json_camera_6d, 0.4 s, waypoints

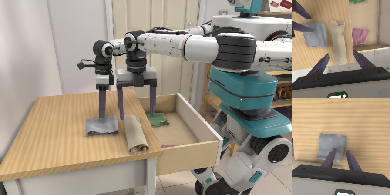R -184 59 898, -8 94 34, -16 -35 92, 45. L -33 60 772, 0 91 41, 97 -9 21, 99. Base. Camera 1270, 0 -91 -41
{"right": {"position": [-0.184, 0.059, 0.898], "rotation": [-0.983, -0.024, -0.180, -0.161, -0.347, 0.924], "gripper": 0.045}, "left": {"position": [-0.033, 0.060, 0.772], "rotation": [-0.223, -0.399, 0.889, 0.975, -0.087, 0.206], "gripper": 0.099}, "base": [0.000, 0.000, 0.000]}

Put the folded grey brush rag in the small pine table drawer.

{"right": {"position": [-0.183, 0.087, 0.908], "rotation": [-0.992, -0.032, -0.122, -0.103, -0.354, 0.929], "gripper": 0.045}, "left": {"position": [-0.033, 0.060, 0.772], "rotation": [-0.223, -0.400, 0.889, 0.975, -0.087, 0.205], "gripper": 0.099}, "base": [0.000, 0.000, 0.000]}
